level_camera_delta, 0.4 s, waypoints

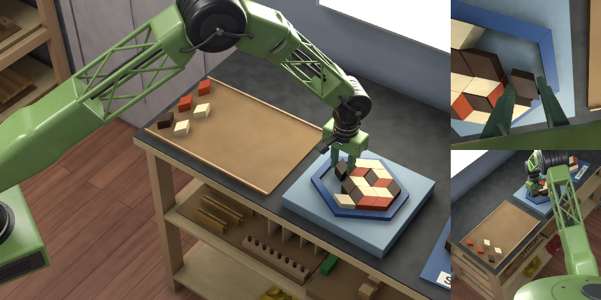R 254 1426 1352, 0 100 -1, -78 1 62, 37. Base. Camera 1485, -3 70 71, 100 4 0

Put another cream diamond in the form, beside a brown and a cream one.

R497498496498500496509 B500500500
